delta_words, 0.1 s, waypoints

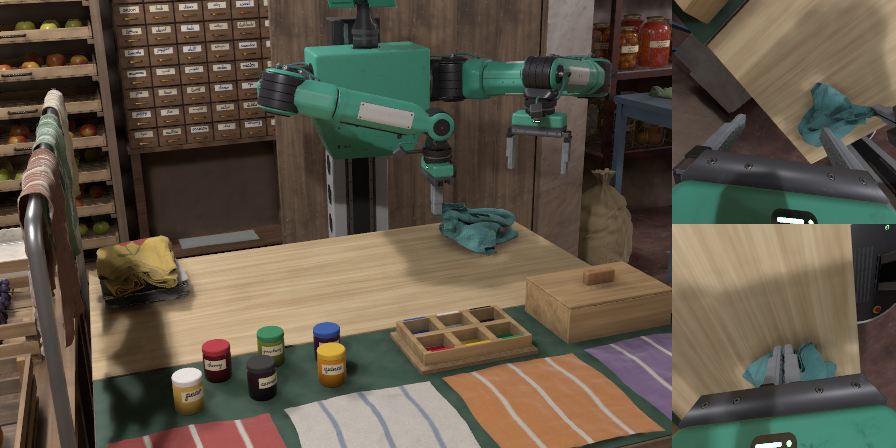R 224 589 1832, 0 100 0, -18 0 98, 4. L 439 464 1734, 0 100 1, -87 0 49, 110. Base. Camera 1462, -1 32 95, 100 4 0

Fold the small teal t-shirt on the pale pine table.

R left 2 up 38 near 8 ccw 1 open 2 L right 1 tipaway 0 B500501501
